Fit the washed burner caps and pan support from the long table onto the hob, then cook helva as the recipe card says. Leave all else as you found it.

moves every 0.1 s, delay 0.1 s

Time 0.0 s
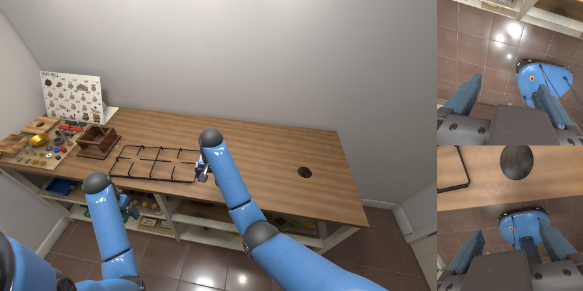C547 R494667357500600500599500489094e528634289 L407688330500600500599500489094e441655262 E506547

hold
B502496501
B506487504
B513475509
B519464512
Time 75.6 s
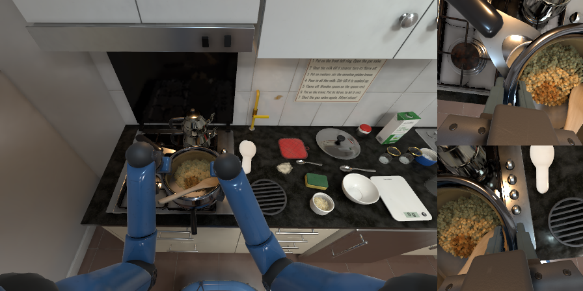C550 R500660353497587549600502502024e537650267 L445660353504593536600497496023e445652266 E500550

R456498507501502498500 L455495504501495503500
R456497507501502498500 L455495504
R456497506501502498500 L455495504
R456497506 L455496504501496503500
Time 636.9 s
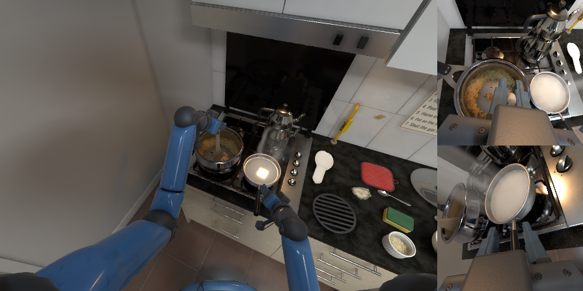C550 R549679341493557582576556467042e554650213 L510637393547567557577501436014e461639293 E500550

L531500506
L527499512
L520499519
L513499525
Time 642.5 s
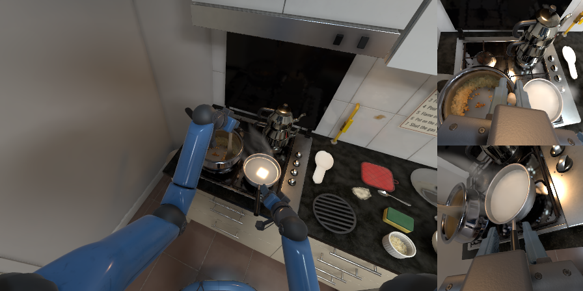C550 R549679341493557582576556467042e554650213 L520638398547567557577501436014e467634298 E500550

L504499530
L496499532
L487499533
L479499532
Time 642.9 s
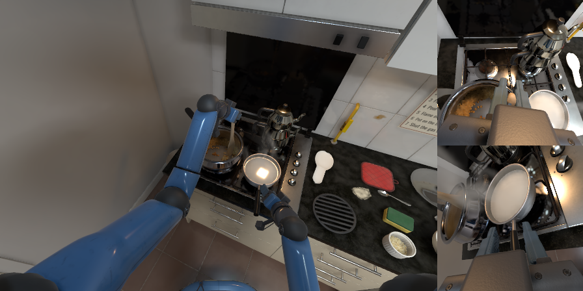C550 R549679341493557582576556467042e554650213 L519638412548567557577500436014e467626307 E500550

L472499528
L468499523
L465499517
L464500510
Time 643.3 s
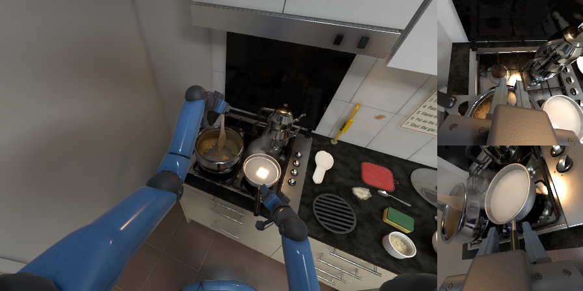C550 R549679341493557582576556467042e554650213 L506637422548567557577500436014e461620313 E500550

L466499502
L469499494
L474499486
L480500479
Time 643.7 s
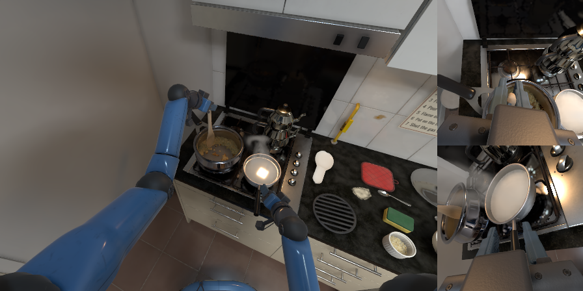C550 R549679341493557582576556467042e554650213 L491637419548567557577500436014e455624311 E500550

L487500474
L494500472
L498500482
L501500494
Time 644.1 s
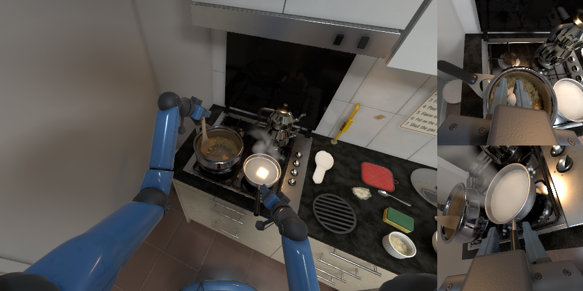C550 R549679341493557582576556467042e554650214 L488637410548567557577501436014e453631304 E500550

L501500500
hold
hold
hold
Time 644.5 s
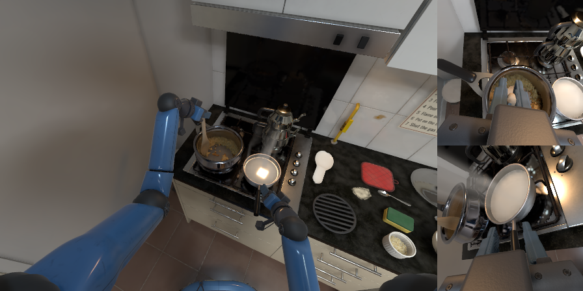C550 R549679341493557582576556467042e554650213 L489638410548567557577500436014e453631304 E500550

hold
hold
hold
hold
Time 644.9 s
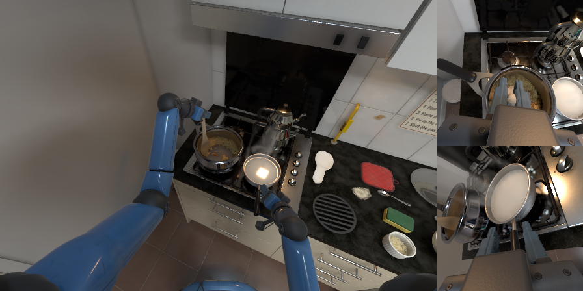C550 R549679341493557582576556467042e554650213 L489637410548567557577500436014e453631304 E500550

hold
hold
hold
hold
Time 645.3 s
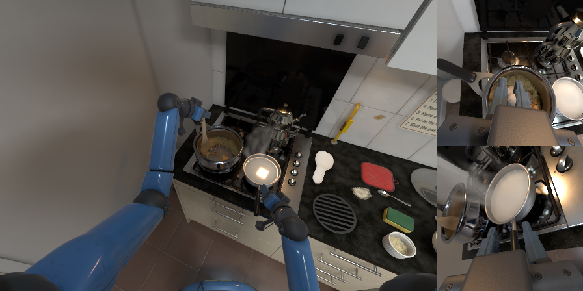C550 R549679341493557582576556467042e554650213 L489637410548567557577500436014e453631304 E500550

hold
hold
hold
hold
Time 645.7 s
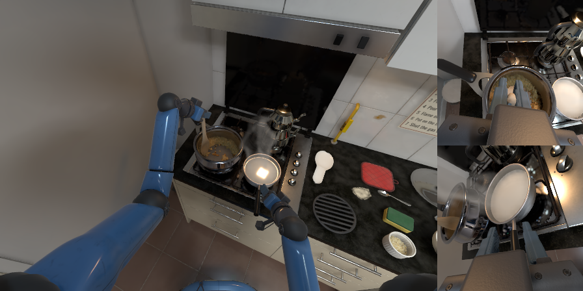C550 R549679341493557582576556467042e554650213 L489637410548567557577500436014e453631304 E500550

hold
L506499486
L513499473
L521500468
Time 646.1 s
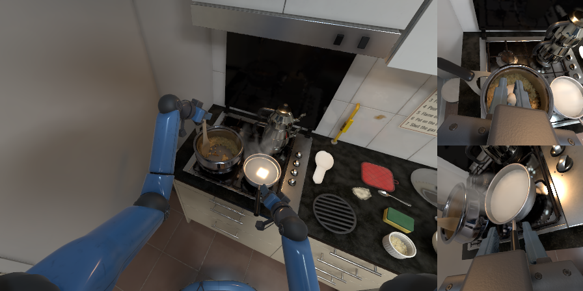C550 R550679341493557582576556467042e554650213 L491637404547567557577500436014e454635300 E500550

L527499470
L531500476
L534500483
L535500491
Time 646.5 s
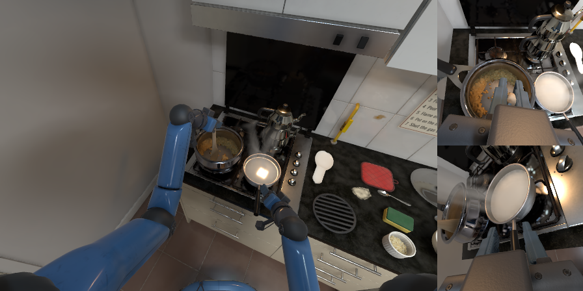C550 R549679341493557582576556467042e554650214 L504637394547567557577501436014e459639294 E500550

L534500498
L531500505
L527499512
L520499520
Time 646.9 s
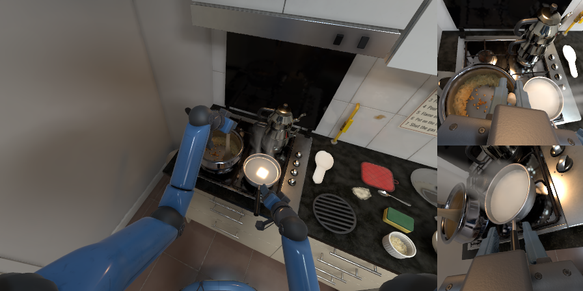C550 R549679341493557582576556467042e554650213 L518638396547567557577501436014e465636296 E500550

L513499526
L503500530
L495500532
L486499533
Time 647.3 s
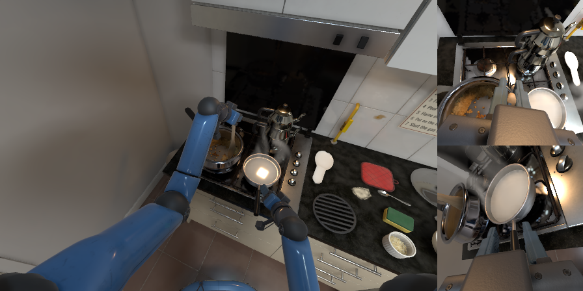C550 R549679341493557582576556467042e554650213 L520638410548567557577500436014e468628305 E500550

L479499532
L472499528
L468499523
L466499515
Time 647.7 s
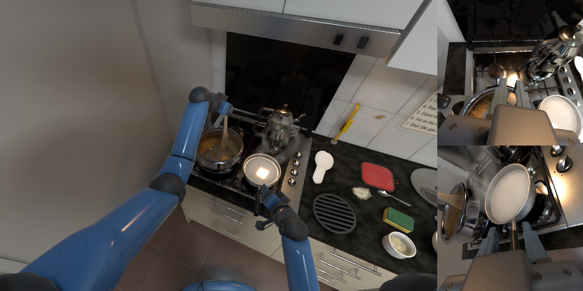C550 R549679341493557582576556467042e554650213 L510638421548567557577500436014e463620313 E500550

L466499508
L468499500
L471500493
L477500485
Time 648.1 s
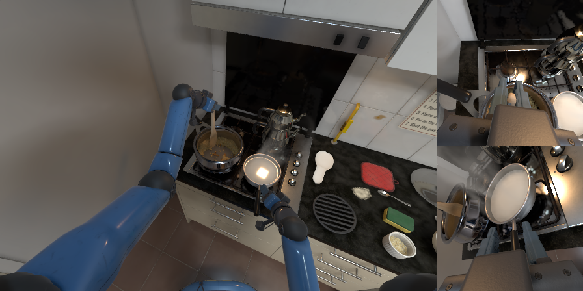C550 R549679341493557582576556467042e554650213 L496637422548567557577500436014e456622313 E500550

L484499479
L492499475
L500500472
L509500472
